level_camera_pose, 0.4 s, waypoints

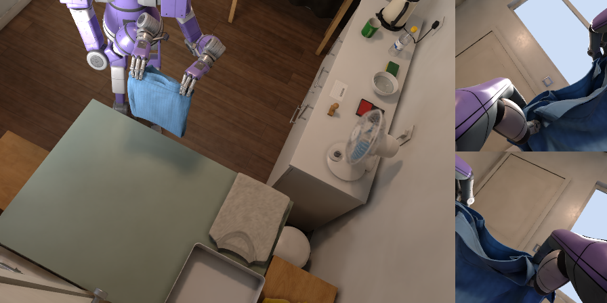R -139 1284 866, -9 72 -69, -9 -69 -71, 2, tips 14 44 122, 18 61 126, 4 60 126, -13 55 122. L 33 1281 811, -34 72 -60, 35 69 63, 1, tips 20 -44 121, 16 -61 126, 4 -58 125, -13 -54 122. Base. Camera 2426, 15 91 40, 99 -16 0
R465821466491572431491431429002t500500500i500500500m500500500r500500500 L508820453466572440535569563001t500500500i500500500m500500500r500500500 B500500500

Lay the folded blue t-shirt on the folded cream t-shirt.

R465821466490572431491430429000t506526486i502478491m501490495r500499499 L509821453466572439536570562000t499475487i504522491m501508496 B524565465
